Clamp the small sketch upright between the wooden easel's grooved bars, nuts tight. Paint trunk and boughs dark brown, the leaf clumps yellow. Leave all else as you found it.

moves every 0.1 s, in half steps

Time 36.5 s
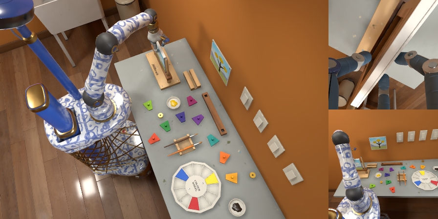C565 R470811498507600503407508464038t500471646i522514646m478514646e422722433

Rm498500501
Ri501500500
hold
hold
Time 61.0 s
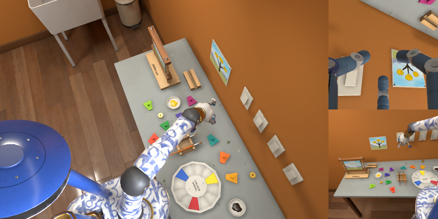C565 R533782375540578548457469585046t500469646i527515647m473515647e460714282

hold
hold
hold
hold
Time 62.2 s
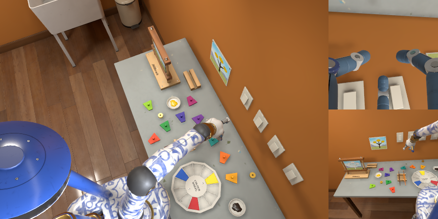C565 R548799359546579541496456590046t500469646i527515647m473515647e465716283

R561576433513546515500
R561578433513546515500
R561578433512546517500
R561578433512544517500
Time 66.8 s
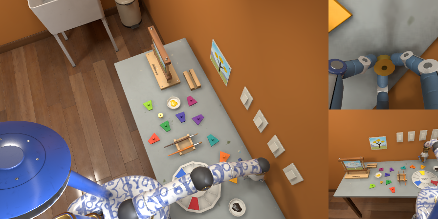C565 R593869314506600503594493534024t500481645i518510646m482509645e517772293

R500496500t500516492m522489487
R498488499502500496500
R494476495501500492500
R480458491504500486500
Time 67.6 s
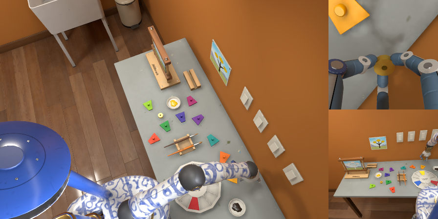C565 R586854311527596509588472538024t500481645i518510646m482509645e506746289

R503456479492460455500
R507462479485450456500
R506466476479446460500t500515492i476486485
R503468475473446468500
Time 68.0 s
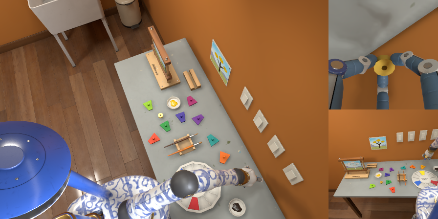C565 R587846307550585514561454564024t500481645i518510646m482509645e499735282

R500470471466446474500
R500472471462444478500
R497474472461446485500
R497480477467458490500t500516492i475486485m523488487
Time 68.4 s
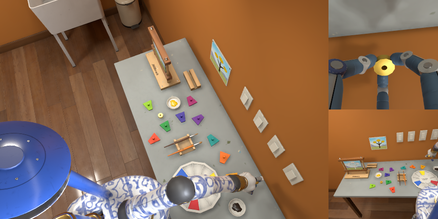C565 R587839300560578516514470594024t500481645i519510646m482509645e496731276

R498484484476470494500
R500492491488484497500
hold
hold
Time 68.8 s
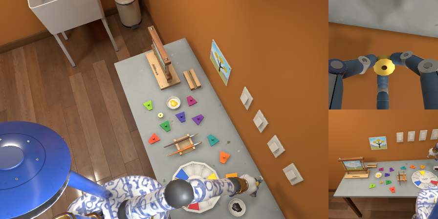C565 R587837298560578516499480598024t500481645i519510646m483509645e495730274

R500500500500500500500
hold
Rm522489487 B500502500
B500506500
B500511500
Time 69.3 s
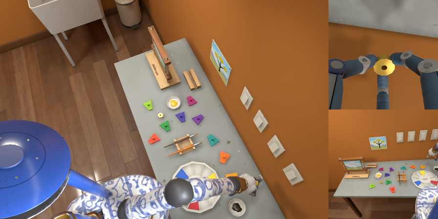C565 R587837299560578516499480598024t500481645i519510646m483509645e494730275

B500516500
B499520500
B499524500
R498498499 B499528500
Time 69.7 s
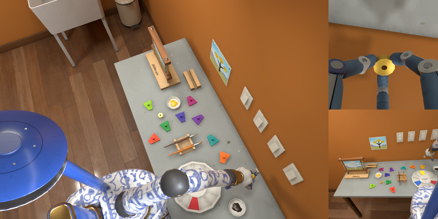C565 R583837308560578516499480598024t500481645i519510646m483509645e491730283

B500532500
B500535500
B499539500
B499542500
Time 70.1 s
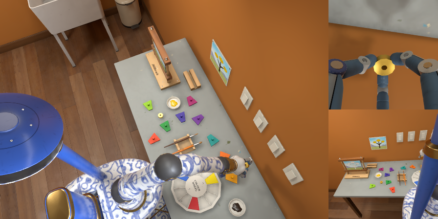C565 R577837323560578516499480598024t500481645i519510646m483509645e486730297

B499545500
B499548501
B499550501
B499553500
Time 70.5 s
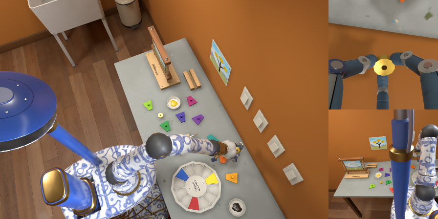C565 R569837343560578516499480598024t500481645i519510646m483509645e478730316

Ri476485484 B499554500
B499555500
B499557500
B499558500
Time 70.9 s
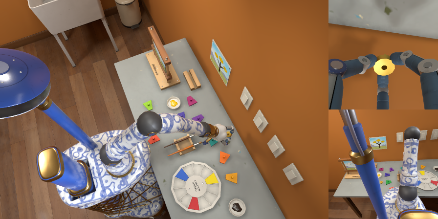C565 R562837363560578516499480598024t500481645i519509646m483509645e469730339

B498558500
B498558500
B499557500
B499557500
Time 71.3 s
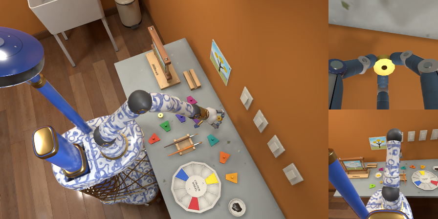C565 R552837387560578516499480598024t500481645i519509646m483509645e460730363

Rt501516492i474486484m521488488 B499556500
B499554501
B499553501
B499551500
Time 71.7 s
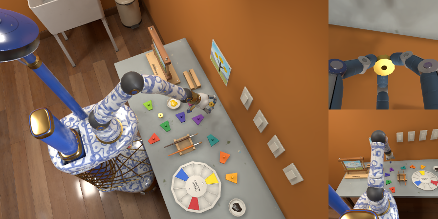C565 R543837412560578516499480598024t500481645i519510646m482509645e451730385

B499549500
B499546500
B499543500
B499540500
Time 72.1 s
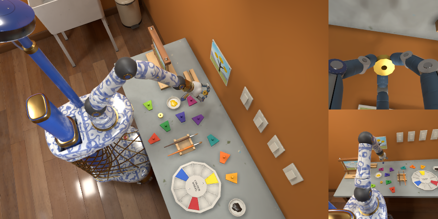C565 R535837431560578516499480598024t500481645i519510646m482509645e443730404

B499536500
B499532500
B499529500
B500526500
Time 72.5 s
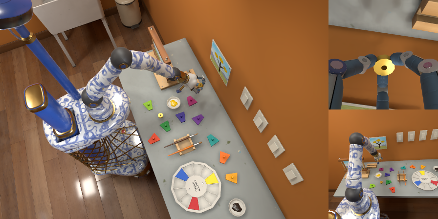C565 R530837443560578516499480598024t500481645i519510646m482509645e438730418

B500521500
B500516500
B500512500
B500508500
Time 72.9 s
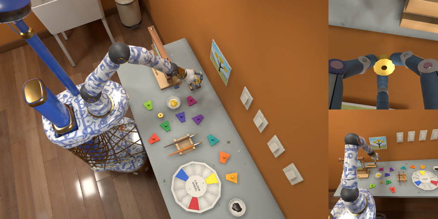C565 R528837450560578516499480598024t500481645i519510646m482509645e435730425

hold
hold
hold
hold
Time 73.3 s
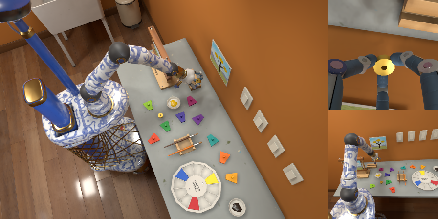C565 R528837450560578516499480598024t500481645i519510646m482509645e435730426

hold
hold
R489478504492494499500
R479454508484488497500
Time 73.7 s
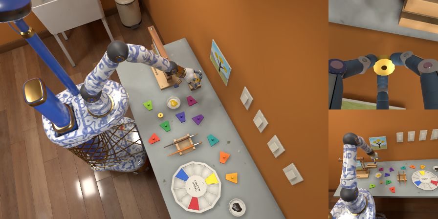C565 R526834450560578515496484599024t500481645i519510646m482509645e433729426

R463430514476480496500t501515492i475485483m521489488
R455412517469474495500
R452404518466470498500
R450404519464466501500t501517492i475485483
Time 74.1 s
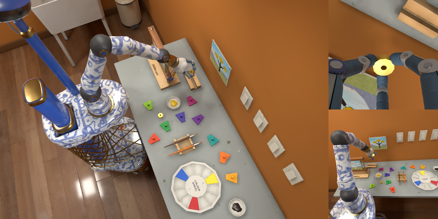C565 R516815454560579509476507597024t500480645i518509645m482508645e418719428

R452408520463460505500t501518491i474484482m523488486
R451410522463454510500
R448414527466452518500
R444422532471452526500
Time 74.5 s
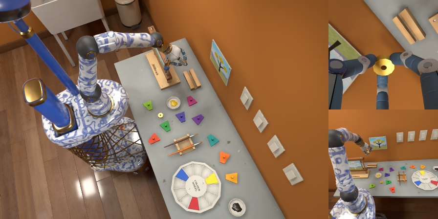C565 R505796459550586506444527578024t500480645i519509645m482508645e406714423

R438436540477454536500
R436454544485460544500
R438476545490464552500
R442494542493468554500
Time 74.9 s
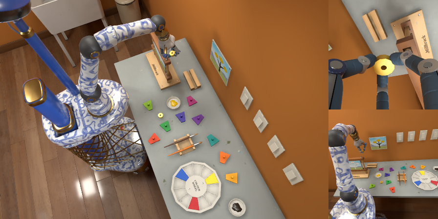C565 R492789467523597506420515558024t500480645i519509645m482508645e408715423

R454506534495476546500
R465510524495484535500
R479508512496492523500
R490504507499496513500
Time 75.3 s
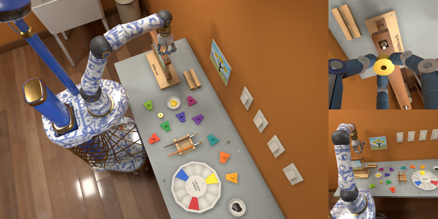C565 R483790472496600503412495547024t500480645i519509645m482508645e418719426

R497502503
hold
Rt501518491i473485482m522488487
hold
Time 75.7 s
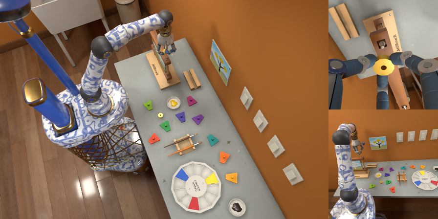C565 R483790472494600503411493546024t500480645i518509645m482508645e419719426

R501502498
R500512491
R498524484
R498528486
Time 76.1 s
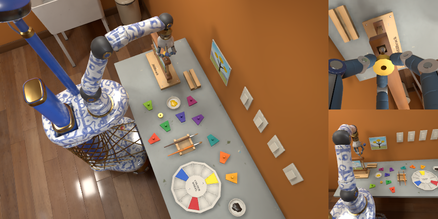C565 R483793470494600503411493546024t500480645i518509645m482508645e419719425

R500524491
R500512496
hold
hold
R500500500
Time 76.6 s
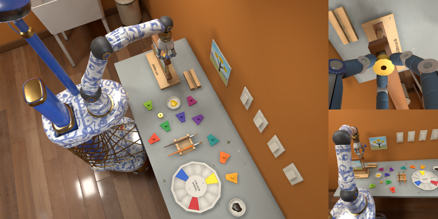C565 R482797469494600503411493546024t500480645i518509645m482508645e419719425

hold
R501504498
R501506498
R503508499
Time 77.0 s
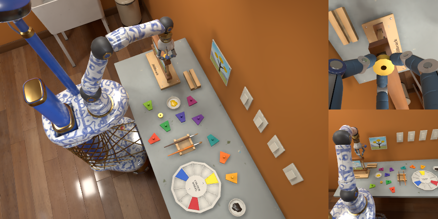C565 R483798469494600503411493546024t500480645i518509645m482508645e419719425

R500510500
R500510500
R501510498
R501508498t501518491i474483482m522489488
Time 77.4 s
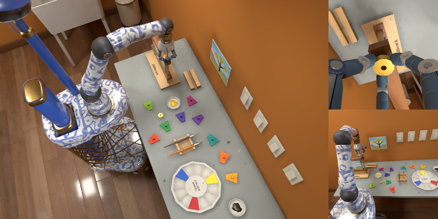C565 R483800469494600503411493546024t500480645i518509645m482508645e420720425

R500508500
hold
hold
R500500500
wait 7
Rt501513494i481487488m516492492
Rt500504498i494496497m505498498
Rt500499500i501500500m499500500
R500500500t500499500i501501500m499501500
Rt500498500i501501500m499501500
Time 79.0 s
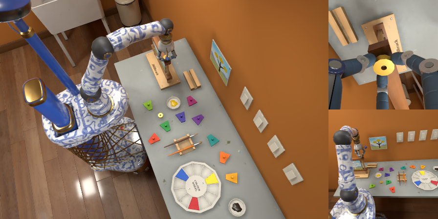C565 R483801469494600503411493546029t500478645i520511646m480509646e420720425

Rt500498500i501501500m498501500
Rt500497500i502501500
Rt500498500
Rm498502500
Rt500498500i501501500
R500500500499500497500t500498501i501502500m498503500
R501502498497500492500t500498501
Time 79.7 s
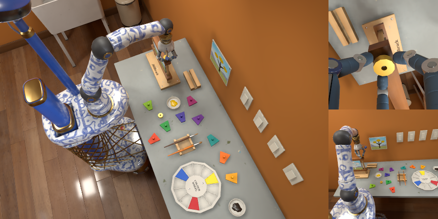C565 R483801469495600503411495546036t500474646i523513646m477512646e420720425

R501502498496500489500i501501501
R499502497
R500500500499500497500
R500500500
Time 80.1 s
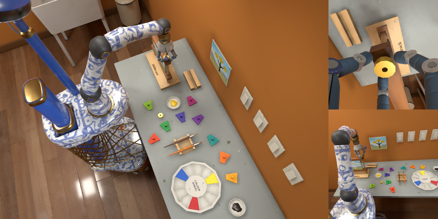C565 R483801469500600501411499546038t500473646i523513647m476513646e417719425

Rt500503501i497498500m502499501
Rt500504501i495497500m504499501
Rt500505500i495497500m504498500
Rt500504500m505498500
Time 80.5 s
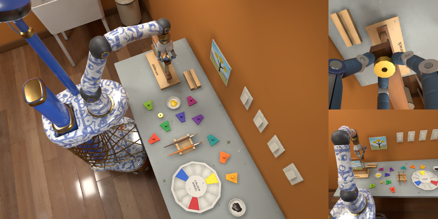C565 R483801469500600501411499546030t500478647i520511647m479512647e417718425

Rt500505498i494497497m506496497
Rt500509496i488494494m511494495
Rt500501500i498499500m503499500
Rt500499501m502499500
Rt500501500i496498499m504498499
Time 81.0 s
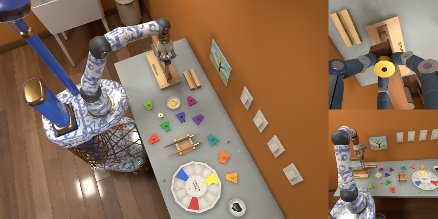C565 R483801469500600501411499546028t500480647i520511647m480511647e417718425

Rt500506498i491495496m508495496
Rt500503498i494497497m505497497
Ri495497498m504498498
Rt500501499i496498498
R501500498t500502499
R501502498t500503499i494497497m506497498
Rt500504499i493496497m507497497
Rt500505499i492495497m508496497
Rt500505498i491495496m510495496
Rt500506498i490494496
R500498500497510501500t500505498i491495496m509496496
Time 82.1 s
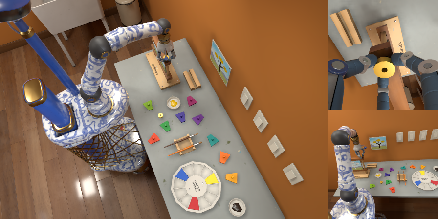C565 R483801469500600501412499547026t500481646i518511646m480511646e417718425

R500496500497526501500i492495497m508496497
R500496500498552499500t500504498i493496497m507496497
R500496500498582499500t500503499
R500496500498600499500i493497497m505496498
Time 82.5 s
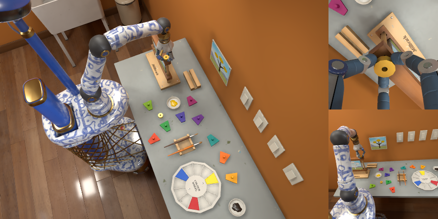C565 R483801469500600499435500576026t500481646i520510647m481511646e417719427

R500496500500606500500
R500496500501606498500i492498497m504497498
R502498501499604497500i492499497m503497498
R502498501498604499500t500503499m502498499
